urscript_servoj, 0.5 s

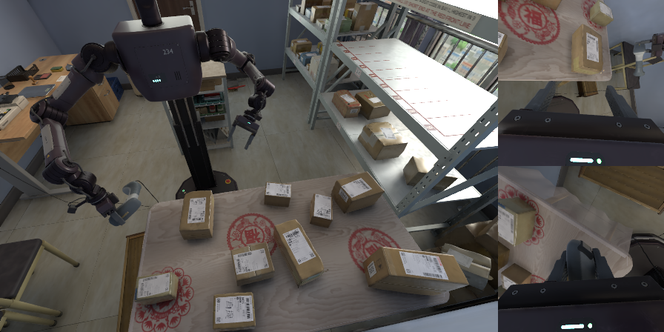R joints 26 58 -42 90 -60 -20 159, 494 -307 895, 25 21 -94, -83 -45 -32, 37. L joints -52 30 38 134 -66 -3 75, 295 240 1011, 46 -58 -67, -22 -81 54, 84. Torso joints 863. Base. Camera 1032 127 1681, -65 14 -75, 24 97 -2
servoj([0.4541, 1.0066, -0.7276, 1.5662, -1.0385, -0.3414, 2.7700]) # right
rq_move(169) # right
servoj([-0.9123, 0.5202, 0.6628, 2.3475, -1.1590, -0.0466, 1.3168]) # left
rq_move(59) # left
set_torso([0.863])
set_base([0.000, 0.000, 0.0000])

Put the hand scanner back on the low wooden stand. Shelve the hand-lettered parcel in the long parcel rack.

servoj([0.4611, 1.0009, -0.7288, 1.5614, -1.0490, -0.3431, 2.7737]) # right
rq_move(254) # right
servoj([-0.9090, 0.5242, 0.6633, 2.3413, -1.1604, -0.0428, 1.3176]) # left
set_base([-0.040, -0.088, -0.0062])
